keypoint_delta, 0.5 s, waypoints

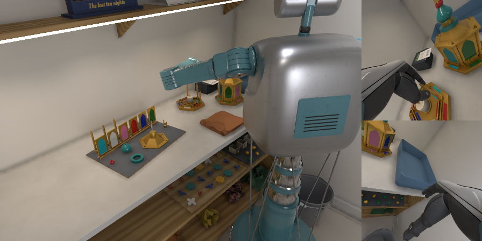R 662 591 1333, 0 100 0, -8 0 100, 96, tips 15 -12 123, 21 106 124, 4 106 125. L 82 611 1452, 4 100 8, -13 8 -99, 8, tips 15 -30 124, 16 -63 125, 7 -43 70. Base. Camera 733, -3 50 87, 100 6 0

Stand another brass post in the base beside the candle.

R500500500500501500500501500 L500478500500500496501499505t500501500i500500500m500500503 B500500499
